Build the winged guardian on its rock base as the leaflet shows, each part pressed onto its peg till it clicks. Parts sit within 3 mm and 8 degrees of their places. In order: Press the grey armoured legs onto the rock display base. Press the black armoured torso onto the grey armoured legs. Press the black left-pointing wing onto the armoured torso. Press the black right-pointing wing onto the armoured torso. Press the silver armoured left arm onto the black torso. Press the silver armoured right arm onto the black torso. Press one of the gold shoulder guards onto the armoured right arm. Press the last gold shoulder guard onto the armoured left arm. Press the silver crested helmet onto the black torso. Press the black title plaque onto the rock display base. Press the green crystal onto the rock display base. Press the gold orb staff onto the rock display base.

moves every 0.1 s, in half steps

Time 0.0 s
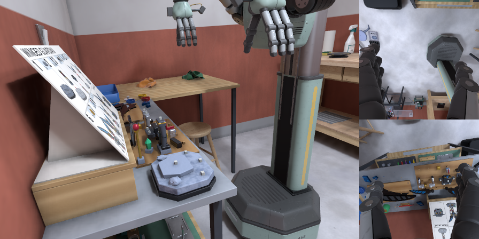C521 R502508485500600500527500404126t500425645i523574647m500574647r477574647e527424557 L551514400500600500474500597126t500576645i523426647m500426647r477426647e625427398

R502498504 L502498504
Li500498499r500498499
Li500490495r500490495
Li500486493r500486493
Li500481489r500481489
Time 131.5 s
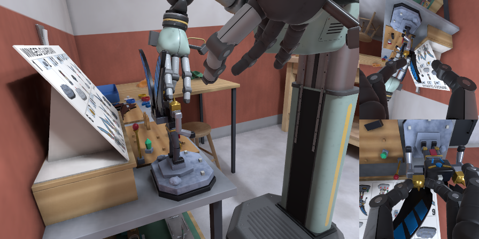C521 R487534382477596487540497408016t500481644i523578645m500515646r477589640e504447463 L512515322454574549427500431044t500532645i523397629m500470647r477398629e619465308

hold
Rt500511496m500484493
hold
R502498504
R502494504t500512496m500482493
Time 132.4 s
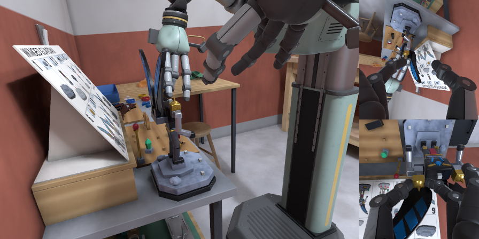C521 R487532382477596487540497408016t500482644i523578645m500515646r477589640e504446463 L512515322454574549427500431044t500532645i523397629m500470647r477398629e619465308

hold
R502498504
hold
R503496503
R506496504
R506500504500502500500
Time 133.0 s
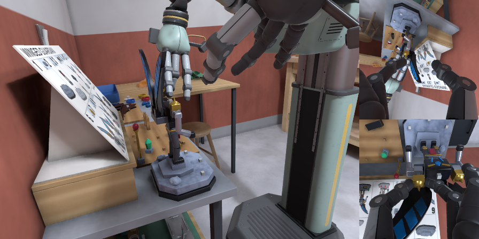C521 R487532382477596487540497408016t500482644i523578645m500515646r477589640e504446463 L512515322454574549427500431044t500532645i523397629m500470647r477398629e619465308

R503506503
R503508503
R502506504
hold
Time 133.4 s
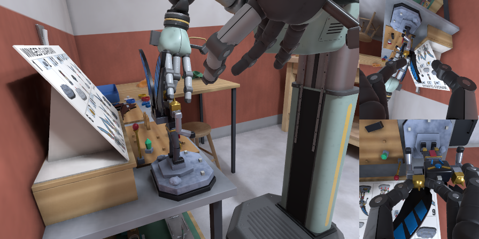C521 R488534382477596487539497408015t500482644i523578645m500515646r477589640e504447463 L512515322454574549427500431044t500532645i523397629m500470647r477398629e619465308

hold
R501496502t500513495m500480492
R501492502
R501492502
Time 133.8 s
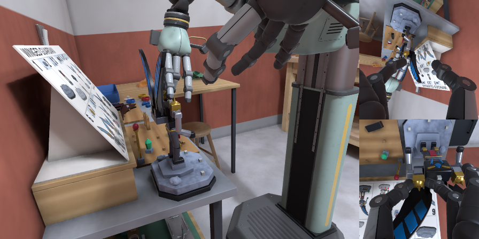C521 R487533382477596487539497408015t500482644i523578645m500515646r477589640e504447463 L512515322454574549427500431044t500532645i523397629m500470647r477398629e619465308

R502490504m500481492
Rt500512496
R502496504
Rt500511496m500482493
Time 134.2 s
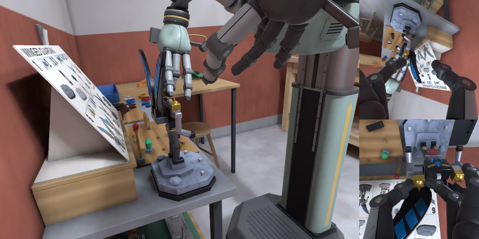C521 R487532382477596487539497408016t500482644i523578645m500515646r477589640e504446463 L512515322454574549427500431044t500532645i523397629m500470647r477398629e619465308

Rm500483493
Rt500510496m500484493
R496500502499500498500m500485494
R494500501497500499500
R494504501497500499500
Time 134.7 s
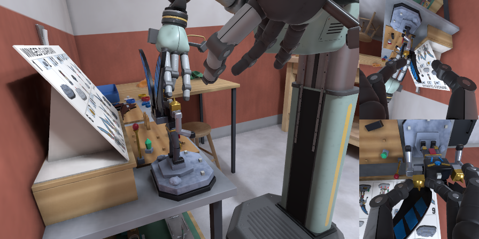C521 R487532381477596487539497408016t500482644i523578645m500515646r477589640e504447463 L512515322454574549427500431044t500532645i523397629m500470647r477398629e619465308

R499506503
R502506504
R502506504
hold
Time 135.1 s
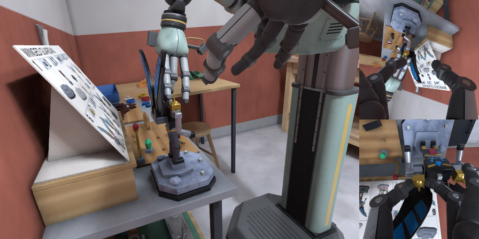C521 R486534381478597486539496408016t500482644i523578645m500515646r477589640e503448463 L512515322454574549427500431044t500532645i523397629m500470647r477398629e619465308

hold
hold
Rt500505498m500491497
Rt500501500m500499500
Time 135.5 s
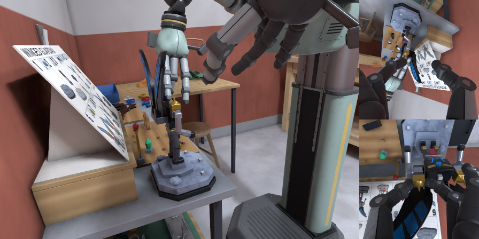C521 R486534381478597486539496408016t500482644i523578645m500515647r477589640e503448463 L512515322454574549427500431044t500532645i523397629m500470647r477398629e619465308

Rt500499500m500501500
hold
Rt500499500m500500499
Rt500499500m500501500
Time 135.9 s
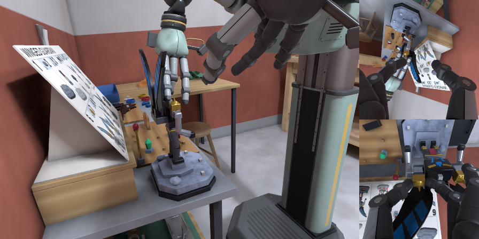C521 R486534381478597486539496408020t500480645i523578645m500517647r477589640e503448463 L512515322454574549427500431044t500532645i523397629m500470647r477398629e619465308

Rt500496500m500504500
Rt500496500
Ri500507497m500504500r500504497
Rt500499500i500514492r500509493
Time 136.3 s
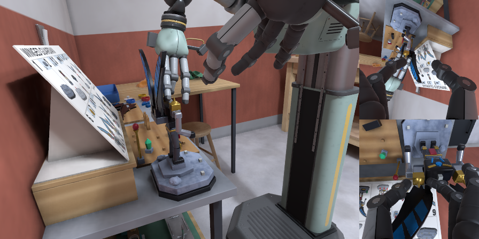C521 R486534381478597486539496408027t500477645i523580645m500521647r477589640e503448463 L512515322454574549427500431044t500532645i523397629m500470647r477398629e619465308

Ri500517489
Ri500516489r500507495
Ri500511492r500511491
Rt500499500i500507495r500509493
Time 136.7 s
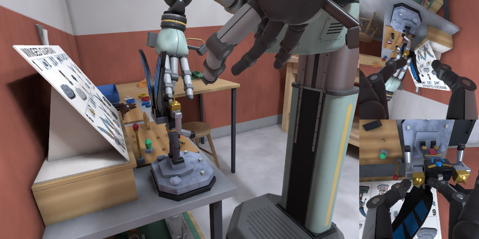C521 R486534381478597486539496408029t500476645i523600632m500522647r477597634e503448463 L512515322454574549427500431044t500532645i523397629m500470647r477398629e619465308

Rr500504496
Rr500502498
R503496503i500501499
R503492503i500501499
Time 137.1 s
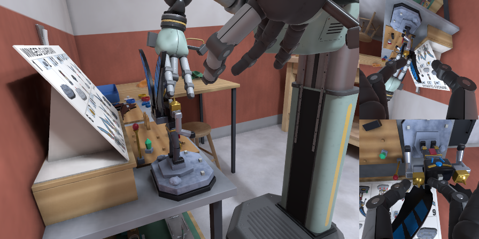C521 R486534381478597486539496408029t500476645i523602630m500522647r477602630e503448463 L512515322454574549427500431044t500532645i523397629m500470647r477398629e619465308

R506488504r500501499
R506486504
R503488503
hold
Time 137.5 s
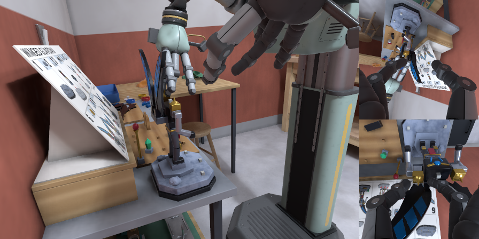C521 R487532381478596486539496408029t500476645i523602629m500522647r477602629e503447464 L512515322454574549427500431044t500532645i523397629m500470647r477398629e619465308

hold
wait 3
R503496503
hold
hold
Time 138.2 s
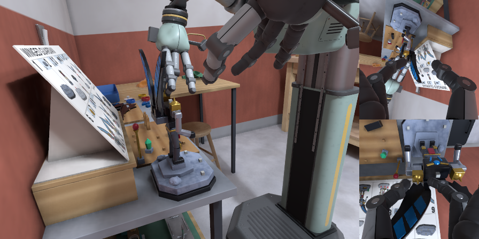C521 R487531381478597486539496408029t500476645i523603629m500522647r477602629e504446464 L512515322454574549427500431044t500532645i523397629m500470647r477398629e619465308

hold
R502502504t500503500m500496500
Rt500506500m500493500
R500502504t500509500m500490500
Rt500510500m500494500
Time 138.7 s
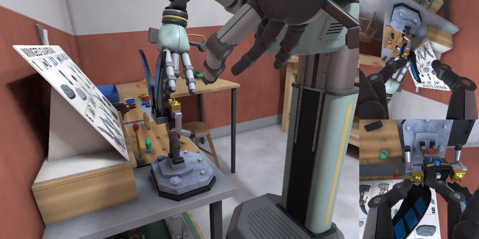C521 R487532381478597486539496408019t500480645i523603629m500516647r477602629e503447464 L512515322454574549427500431044t500532645i523397629m500470647r477398629e619465308

Rt500505500m500494499
Rt500505500m500496500
Rt500505498i500498501m500489496r500498501
Rt500501500i500501500m500499500r500501500
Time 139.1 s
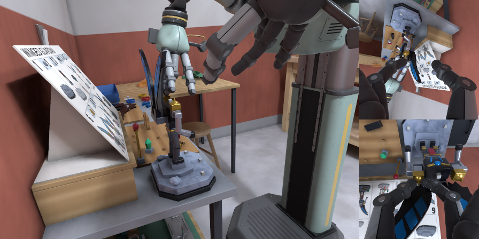C521 R487532381478597486539496408006t500487645i523602630m500510647r477602630e503447464 L512515322454574549427500431044t500532645i523397629m500470647r477398629e619465308

Rt500502499m500496498
R502500504t500506498i500498502m500490496r500498502
R502510504t500510496i500494505m500483492r500494505
R502520504r500494505e500510491
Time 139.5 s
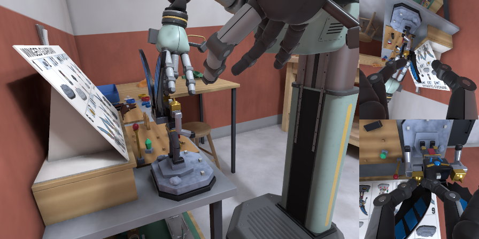C521 R487533381478596486539496408004t500488644i523600631m500510646r477600631e503447464 L512515322454574549427500431044t500532645i523397629m500470647r477398629e619465308

R502530504t500506498i500494505m500488495r500494505e500512491
R501538502t500503499i500494505m500492497r500494505
R499538503t500504499i500493505m500492497r500493505
R500538504t500505498i500495503m500490497
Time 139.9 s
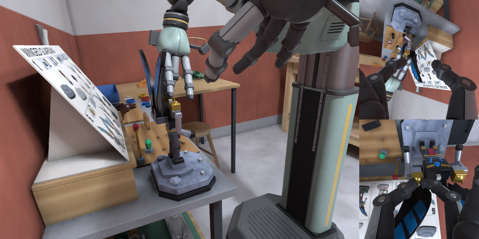C521 R487533381477596485539495408004t500488643i523593637m500510645r477593637e503447463 L513515322454574549427500431044t500532645i523397629m500470647r477398629e618465308

R500528504t500506499i500498501m500489497r500498501
R502514504t500507498m500488496r500499500
R502500505m500486496r500501499
R502486505t500509497m500485495
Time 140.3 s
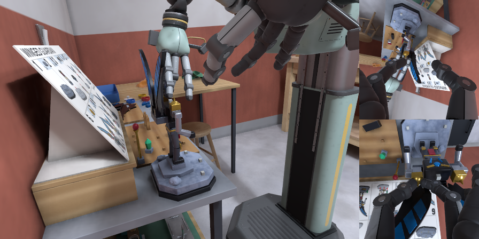C521 R487533381478596486539496408004t500488644i523590639m500509645r477590638e504447463 L512515322454574549427501431044t500532645i523397629m500470647r477398629e618465308

R502484505m500484493r500501500
R502488505t500510496m500483492r500499501
Rt500511495i500497502m500482490r500496502
Rt500508497i500494504m500489495r500495503
